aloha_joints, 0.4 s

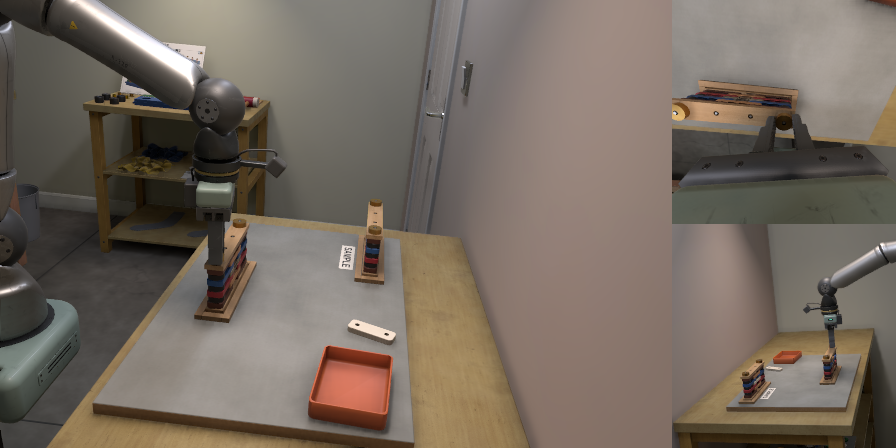R joints 45 2 -51 115 2 64 164, 8 -385 126, 0 0 -100, -99 -16 0, 24. Torso joints 404. Base. Camera -752 -579 501, 93 2 -38, 5 -99 8
[0.783, 0.038, -0.890, 2.002, 0.031, 1.118, 2.862, 0.22, 0.404, 0.000, 0.000, 0.000]

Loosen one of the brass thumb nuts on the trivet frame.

[0.793, 0.037, -0.879, 2.002, 0.029, 1.118, 2.563, 0.19, 0.404, 0.000, 0.000, 0.000]
